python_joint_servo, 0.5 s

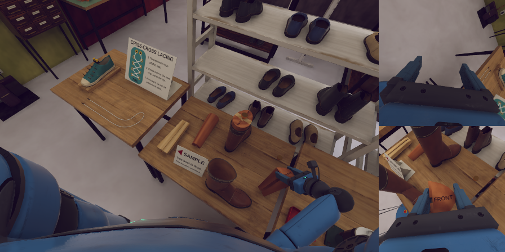R joints 50 -8 108 43 -90 105, 414 -374 288, 60 34 -72, 50 -87 0, 55. L joints 74 -3 120 0 -82 -142, 200 645 362, 15 56 -82, 90 27 35, 94. Torso joints 831. Base. Head 8 56. Camera 101 10 1045, 55 8 -83, 15 -99 0
right.servo_j([0.866, -0.133, 1.880, 0.746, -1.573, 1.826])
right.gripper.move(0.055)
left.servo_j([1.299, -0.050, 2.098, -0.003, -1.435, -2.484])
left.gripper.move(0.094)
torso.move(0.831)
base.move(0.000, 0.000, 0.000)
head.move(0.146, 0.982)

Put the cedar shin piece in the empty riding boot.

right.servo_j([1.003, -0.121, 2.192, 0.719, -1.716, 2.151])
right.gripper.move(0.046)
